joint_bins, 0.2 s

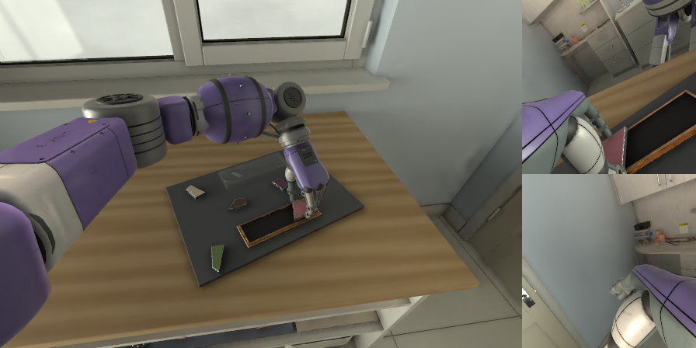R joints 61 130 12 138 -94 104 -15, 353 -408 436, 74 -30 -60, -38 -92 0, 96, tips 15 -12 123, 21 106 124, 4 106 125, -13 107 122. L joints 106 42 -80 69 120 -86 -95, 525 181 35, -4 -7 -100, 45 89 -8, 27, tips 15 -15 124, 15 -71 126, 6 -44 67, -10 -41 60. Torso joints 325. Base. Head 35 42. Camera 182 48 452, 61 43 -67, 58 -82 0

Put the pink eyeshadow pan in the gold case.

128 128 128 128 128 128 128 255 128 128 128 128 128 128 128 128 128 128 128 128 127 128 128 127 128 128 127 33 128 128 128 128 128 128 128 128 128 128 128 128 128 128 128 128 128 128
